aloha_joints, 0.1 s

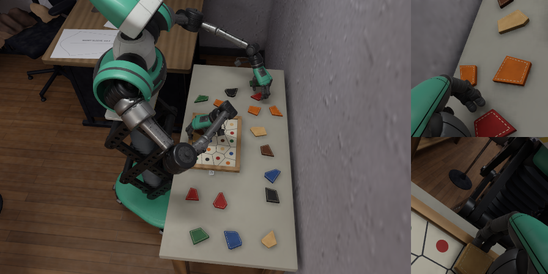R joints 53 34 -80 101 96 -101 -112, 253 -84 30, -12 1 -99, -99 1 12, 42, tips 15 18 124, 24 75 126, 6 75 125, -10 41 58, -22 41 52. L joints 46 51 -57 83 84 -49 -35, 528 224 31, 0 -1 -100, -62 79 -1, 57, tips 15 -11 124, 24 -82 125, 6 -83 125, -10 -40 66, -22 -39 59. Torso joints 348. Base. Camera 372 -967 1196, -6 60 -79, 100 10 0
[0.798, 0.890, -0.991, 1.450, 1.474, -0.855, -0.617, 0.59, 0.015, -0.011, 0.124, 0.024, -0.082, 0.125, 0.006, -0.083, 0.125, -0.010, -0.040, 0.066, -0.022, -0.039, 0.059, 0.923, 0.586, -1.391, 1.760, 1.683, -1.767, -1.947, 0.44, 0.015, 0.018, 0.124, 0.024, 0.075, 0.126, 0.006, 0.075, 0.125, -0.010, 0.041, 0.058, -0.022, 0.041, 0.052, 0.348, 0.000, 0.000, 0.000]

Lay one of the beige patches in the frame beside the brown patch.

[0.781, 0.870, -0.996, 1.423, 1.469, -0.835, -0.636, 0.50, 0.015, -0.015, 0.124, 0.024, -0.078, 0.125, 0.006, -0.079, 0.125, -0.010, -0.040, 0.066, -0.021, -0.039, 0.059, 0.924, 0.585, -1.389, 1.759, 1.685, -1.768, -1.947, 0.45, 0.015, 0.017, 0.124, 0.024, 0.076, 0.126, 0.006, 0.076, 0.125, -0.010, 0.042, 0.057, -0.021, 0.041, 0.052, 0.348, 0.000, 0.000, 0.000]
